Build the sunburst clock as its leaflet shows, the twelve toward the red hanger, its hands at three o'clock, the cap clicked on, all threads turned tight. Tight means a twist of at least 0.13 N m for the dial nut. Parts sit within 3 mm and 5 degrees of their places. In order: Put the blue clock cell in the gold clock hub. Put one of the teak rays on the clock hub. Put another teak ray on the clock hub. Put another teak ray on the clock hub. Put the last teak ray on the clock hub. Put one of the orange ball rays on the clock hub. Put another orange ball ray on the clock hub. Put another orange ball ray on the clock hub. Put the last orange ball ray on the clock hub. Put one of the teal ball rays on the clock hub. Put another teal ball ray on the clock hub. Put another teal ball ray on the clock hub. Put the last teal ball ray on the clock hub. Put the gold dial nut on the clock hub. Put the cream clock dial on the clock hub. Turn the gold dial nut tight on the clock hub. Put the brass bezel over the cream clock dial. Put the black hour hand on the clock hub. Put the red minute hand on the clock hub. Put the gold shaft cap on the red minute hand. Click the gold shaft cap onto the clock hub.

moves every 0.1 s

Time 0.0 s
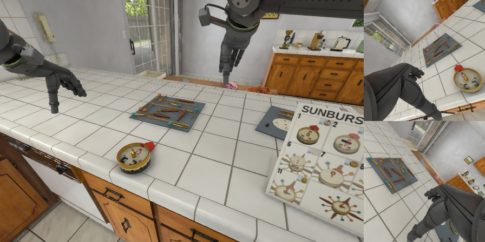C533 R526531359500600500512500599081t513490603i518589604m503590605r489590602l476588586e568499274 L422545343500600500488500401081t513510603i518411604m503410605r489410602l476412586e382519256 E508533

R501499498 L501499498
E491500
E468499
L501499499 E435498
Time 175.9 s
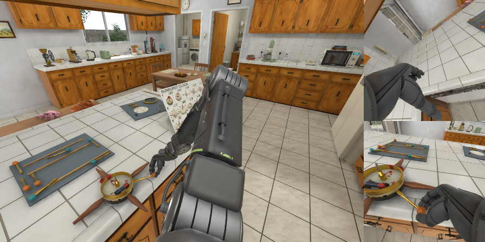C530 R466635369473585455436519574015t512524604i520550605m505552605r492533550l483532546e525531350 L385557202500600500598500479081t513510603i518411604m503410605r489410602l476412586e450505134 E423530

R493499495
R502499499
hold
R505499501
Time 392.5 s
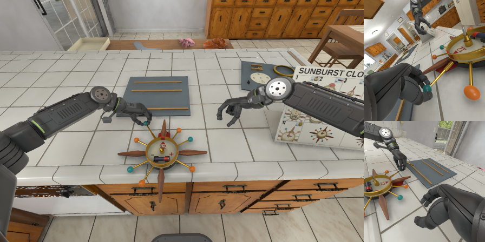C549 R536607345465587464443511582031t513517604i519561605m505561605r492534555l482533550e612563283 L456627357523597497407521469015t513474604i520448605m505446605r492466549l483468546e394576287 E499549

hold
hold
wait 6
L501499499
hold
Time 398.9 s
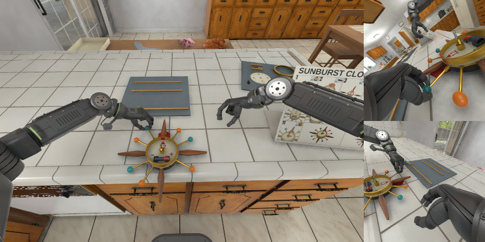C549 R536607345465587464443511582031t513517604i519561605m505561605r492534555l482533550e612563283 L459628352527596498408525471014t512474604i520449605m504446605r492466549l483468546e392578284 E499549

L503499493
L503499493
L504499493
L504499493500499500500
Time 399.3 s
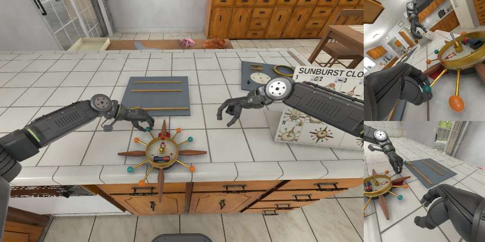C549 R536607345465587464443511582031t513517604i519561605m505561605r492534555l482533550e612563283 L460628350527596498408525471014t512474604i520449605m504446605r492466549l483468546e391578283 E499549

L504499493
L503499494
hold
hold
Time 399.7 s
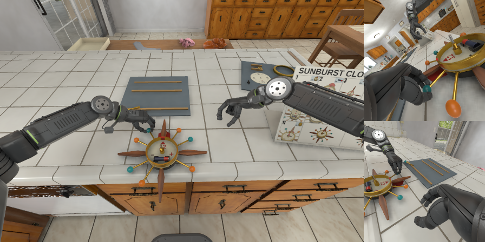C549 R536607345465587464443511582031t513517604i519561605m505561605r492534555l482533550e612563283 L461628349527596499408525470014t512474604i520449605m504446605r492466549l483468546e390578282 E499549

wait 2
Lt501491497i499503499m500506498
Lt500497499i500501499m500502499
Lt500501500i500499500m500499500
Lt500501500i500498500m500498500
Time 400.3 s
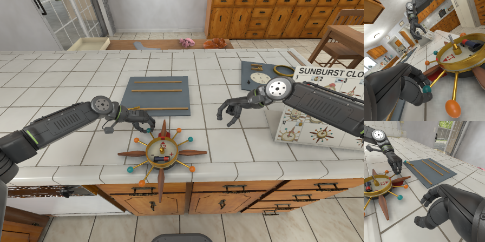C549 R536607345465587464443511582031t513517604i519561605m505561605r492534555l482533550e612563283 L461628349527596498408525470016t512476604i520449604m504446605r492466549l483468546e390578282 E499549

Lt500501500i500497500m500498500
Lt500502500i500497500m500498500
Lt501506500i500493500m500494500r500500501l500500501
Lt501506500i500493501r500500502
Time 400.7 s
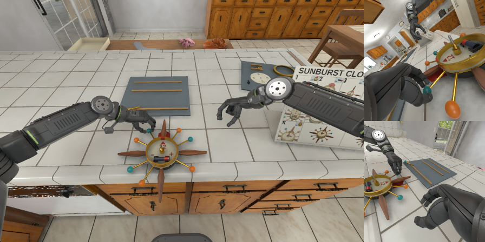C549 R536607345465587464443511582031t513517604i519561605m505561605r492534555l482533550e612563283 L461628349527596498408525470022t512478604i520445605m504442606r492466549l483468546e390578282 E499549

Lm501496500r500499504l500499503
Lr500500503
Li500499500r500500503l500500502
Li500499500l500500501
L499498499r500500502l500500501
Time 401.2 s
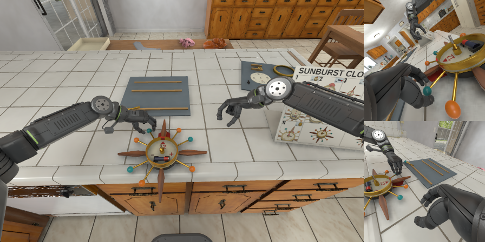C549 R536607345465587464443511582031t513517604i519561605m505561605r492534555l482533550e612563283 L461628349527596498408525470031t512483604i520439605m505439605r492466554l482468549e390578282 E499549

L497489499e498492502
L494478500
L491471500l500499501
L491470499
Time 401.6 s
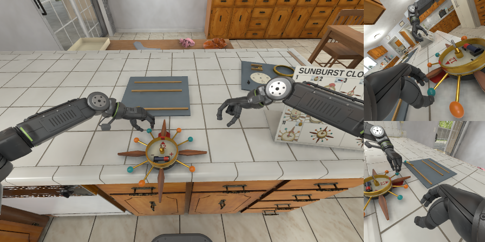C549 R536607345465587464443511582031t513517604i519561605m505561605r492534555l482533550e612563283 L459623349527596499408525470031t512483604i520439605m505439605r492466555l482468550e389574282 E499549

L494477499
hold
hold
hold
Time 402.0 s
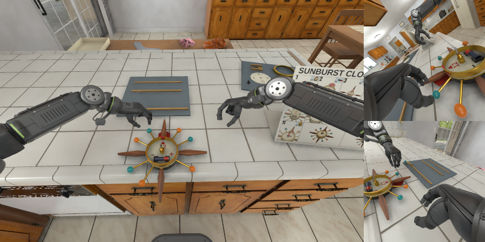C549 R536607345465587464443511582031t513517604i519561605m505561605r492534555l482533550e612563283 L458618349527596498408525470031t512483604i520439605m505439605r492466555l482467550e387572282 E499549

hold
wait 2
L494499504501494501500t500502500i500498500m500498500
L488499510501488501500
L480498517501479502500
